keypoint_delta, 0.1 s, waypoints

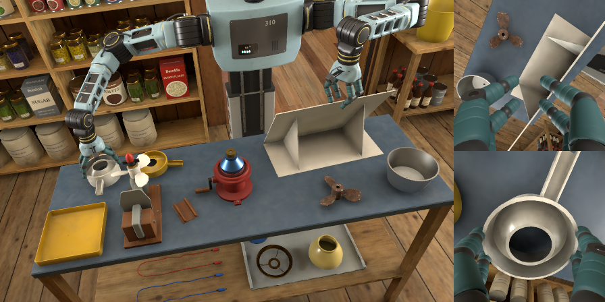R -547 900 916, -1 100 0, -86 -1 -51, 112, tips 18 -64 131, 19 67 131, -19 67 131, -19 -64 132. L 306 649 895, 0 100 0, -65 0 76, 26, tips 19 21 131, 19 -21 131, -19 -21 131, -19 21 131. Base. Camera 1783, -5 68 73, 100 8 0

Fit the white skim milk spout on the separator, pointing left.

R525397495491499494512499506t500516504i500476506m500476506r500521505 L500500499504500500498500507t500500500i500499500m500500500r500500500 B500500500
